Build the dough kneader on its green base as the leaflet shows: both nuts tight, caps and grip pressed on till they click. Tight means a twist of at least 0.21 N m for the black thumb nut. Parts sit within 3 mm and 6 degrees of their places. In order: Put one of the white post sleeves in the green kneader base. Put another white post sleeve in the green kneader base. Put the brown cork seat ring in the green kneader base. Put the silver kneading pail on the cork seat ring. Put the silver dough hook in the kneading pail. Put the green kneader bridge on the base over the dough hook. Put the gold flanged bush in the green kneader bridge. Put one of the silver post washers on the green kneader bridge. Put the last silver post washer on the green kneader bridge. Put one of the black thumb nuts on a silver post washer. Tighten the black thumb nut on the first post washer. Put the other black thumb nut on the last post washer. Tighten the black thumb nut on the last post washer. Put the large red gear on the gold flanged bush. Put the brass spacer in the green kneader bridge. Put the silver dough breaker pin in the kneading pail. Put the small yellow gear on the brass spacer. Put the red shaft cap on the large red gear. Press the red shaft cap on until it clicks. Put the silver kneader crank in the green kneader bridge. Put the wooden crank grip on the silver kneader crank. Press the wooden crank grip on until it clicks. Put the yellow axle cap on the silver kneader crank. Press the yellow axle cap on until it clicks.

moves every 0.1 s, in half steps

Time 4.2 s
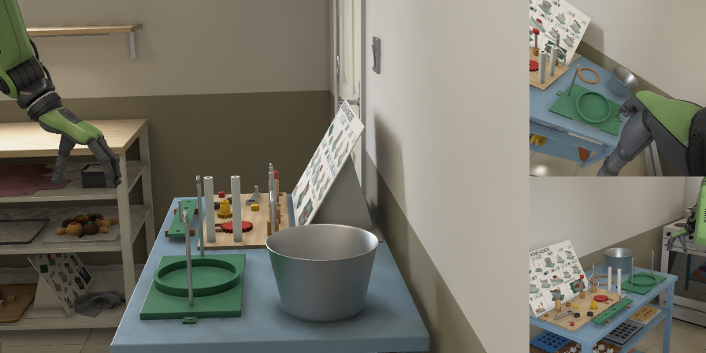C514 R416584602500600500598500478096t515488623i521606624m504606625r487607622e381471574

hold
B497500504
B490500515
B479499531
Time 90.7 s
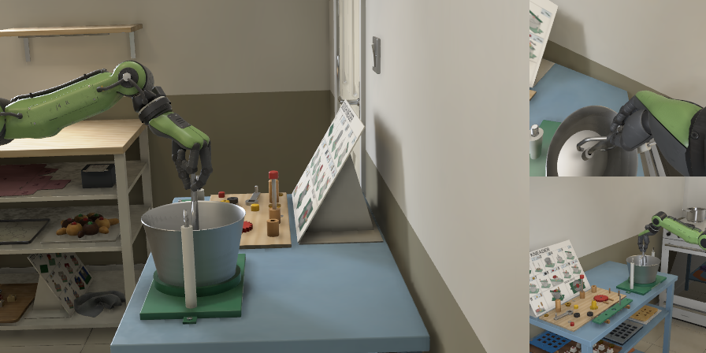C514 R465589608500600500592500460003t515538624i523556625m506555625r490543556e370557616

hold
R499496502
hold
hold
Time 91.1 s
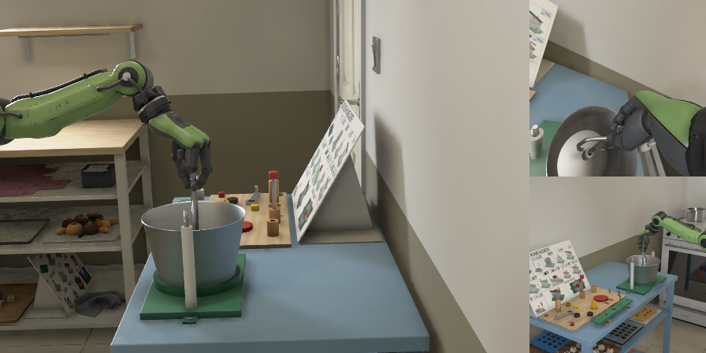C514 R464589608500600500592500460003t515538624i523556625m506555625r490543556e370557616

hold
R496506500
R495512497
R497514498
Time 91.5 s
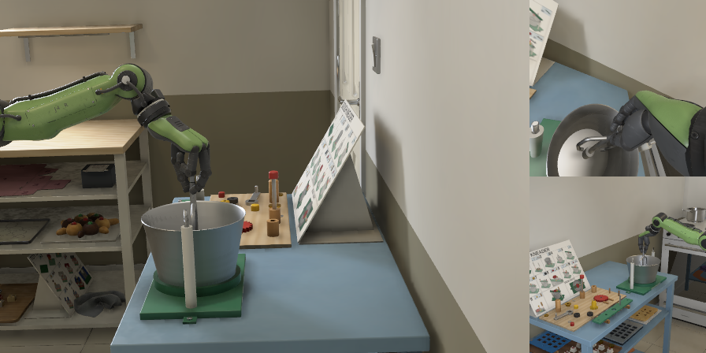C514 R464591608500600500592500460003t515538624i523556625m506555625r490543556e369558616

R498510499
R499508502
R499506502
hold
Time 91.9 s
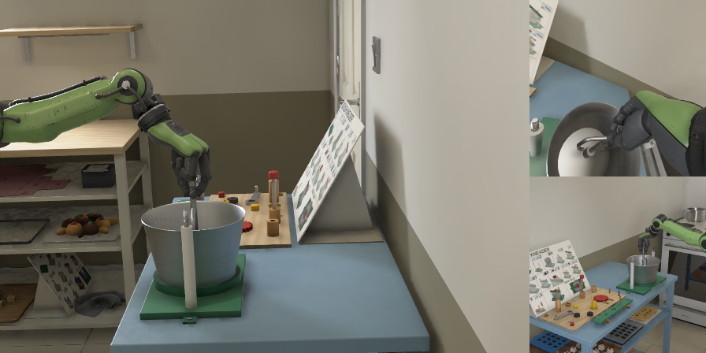C514 R464593608500600500592500460003t515538624i523556625m506555625r490543556e368559616

hold
hold
R499514502500498500500
R498530503
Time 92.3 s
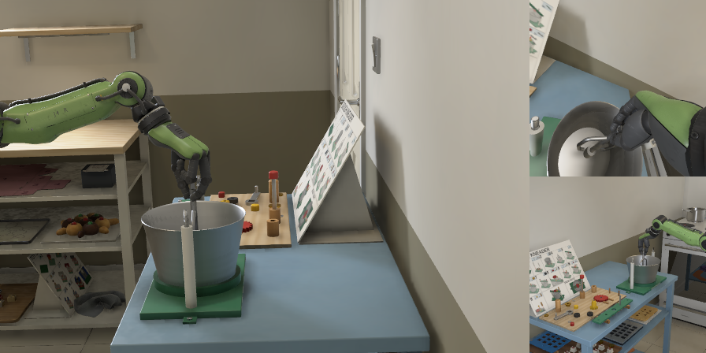C514 R464595608500600500592500461003t515538624i523556625m506555625r490543556e368559616

R497536505500496500500
R499526502
R499512502
R499502502500500500500
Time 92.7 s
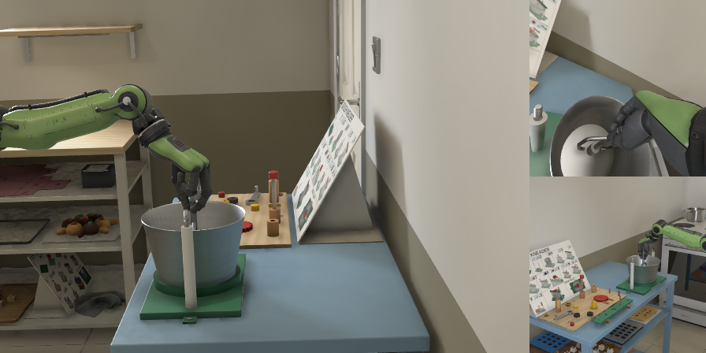C514 R464600609500600500593500462003t515538624i523556625m506555625r490543556e367560617

R499498502
hold
Rt500507498i499495498m500497498
Rt500502499i500498499m500499499
R500498500t500499500i500501500m500501500
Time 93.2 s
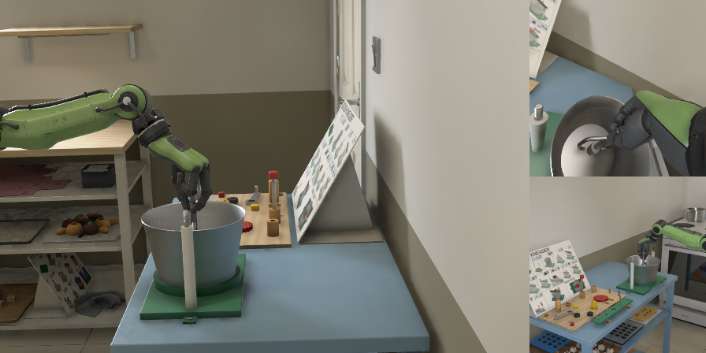C514 R464600609500600500593500462004t514537624i524556625m506556625r490543556e367560617

Rt500498500i500502500m500502500
Rt500497500i499503500m500504500
Rt500496500i500504500m500505500
Rt500492500i500509500m500509500r500499504
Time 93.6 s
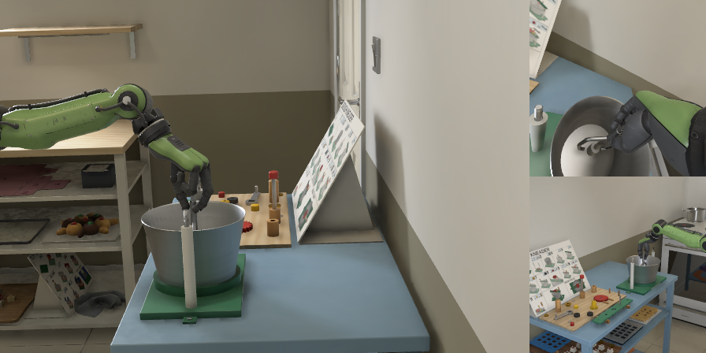C514 R464599609500600500593500462012t514533624i523560625m506560625r490543556e367560617

Ri500507500r500499505
Rr500499505
Rt501498500i500501500r500499506
Rm501500500r500499505
